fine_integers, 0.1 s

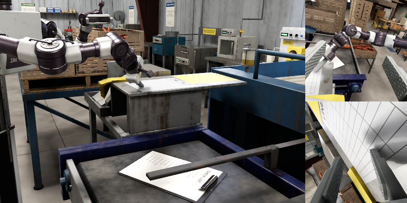R 589 227 250, 0 83 -55, 1 -55 -83, 47. L 337 300 505, 54 -84 -7, -84 -53 -3, 104. Camera 1074 -998 520, -32 91 -27, 94 34 1
58890,22662,24985,-21580,-130,-3,4726,33679,30017,50523,16717,-9517,15856,10400

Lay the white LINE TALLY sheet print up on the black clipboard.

58752,20156,24265,-21676,-83,24,5010,33695,30030,50503,16718,-9527,15859,10400
